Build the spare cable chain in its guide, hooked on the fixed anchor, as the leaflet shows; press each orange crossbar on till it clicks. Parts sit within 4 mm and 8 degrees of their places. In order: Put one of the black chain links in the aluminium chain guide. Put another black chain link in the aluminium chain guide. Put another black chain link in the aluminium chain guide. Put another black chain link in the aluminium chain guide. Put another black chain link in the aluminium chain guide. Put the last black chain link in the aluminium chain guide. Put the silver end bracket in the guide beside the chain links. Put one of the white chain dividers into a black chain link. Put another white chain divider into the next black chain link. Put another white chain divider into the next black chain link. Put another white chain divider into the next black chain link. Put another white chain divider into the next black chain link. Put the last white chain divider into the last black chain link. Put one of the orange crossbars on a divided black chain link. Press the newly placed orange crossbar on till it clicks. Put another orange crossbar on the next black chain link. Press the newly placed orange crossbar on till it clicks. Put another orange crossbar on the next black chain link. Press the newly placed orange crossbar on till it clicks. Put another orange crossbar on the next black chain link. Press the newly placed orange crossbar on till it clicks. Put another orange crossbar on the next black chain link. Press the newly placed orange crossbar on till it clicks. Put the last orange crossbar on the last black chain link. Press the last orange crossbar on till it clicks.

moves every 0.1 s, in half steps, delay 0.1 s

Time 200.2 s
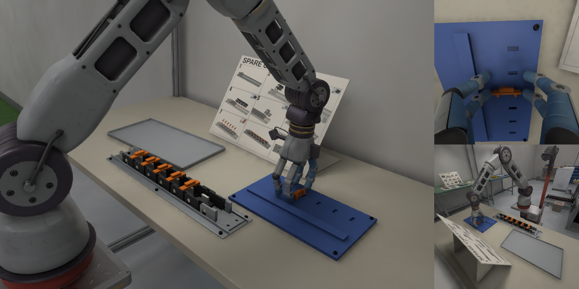C524 R551618444499600500572500570055t518465647i518536646m482536646r482464646e487492411

Rt500501500i500499500m500498500r500502500
hold
R500498500m500499501
R500488500
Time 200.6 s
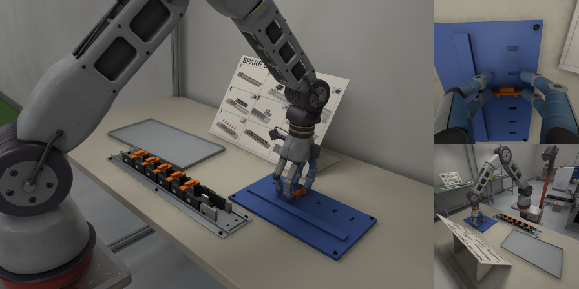C524 R551618444499600500572500570048t518468646i518532646m482535646r482465647e487492411

R498472500
R486454496505500505500m500497500r500502500
R471446492512500512500
R444454481522502526500
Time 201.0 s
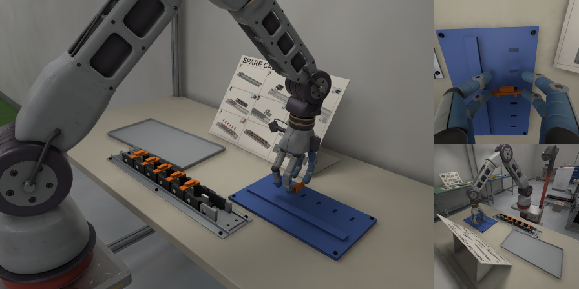C524 R549611444497600503572500570051t518467647i518534646m482535647r482465647e485489410

R417468475532504539500m500497499r500503500
R397480470541504549500
R392486467546504554500m500497499
R390492467548504556500r500504500
